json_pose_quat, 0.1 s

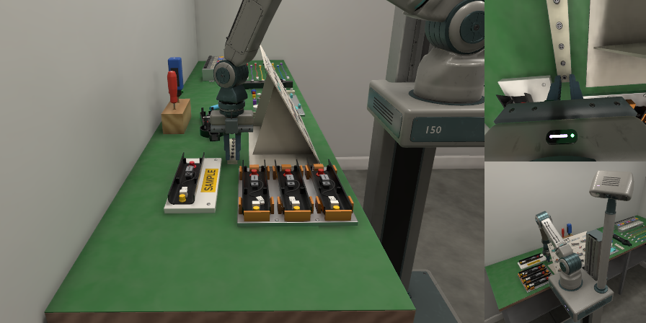R -4 -513 25, 0 -1 -100, -2 100 -1, 16. Base. Camera 995 -457 446, -91 -3 -40, -2 100 -1
{"arm": {"position": [-0.004, -0.513, 0.025], "rotation": [0.002, 0.011, -1.000, 0.003], "gripper": 0.016}, "base": [0.000, 0.000, 0.000]}

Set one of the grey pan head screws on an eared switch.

{"arm": {"rotation": [0.002, 0.010, -1.000, 0.003]}}
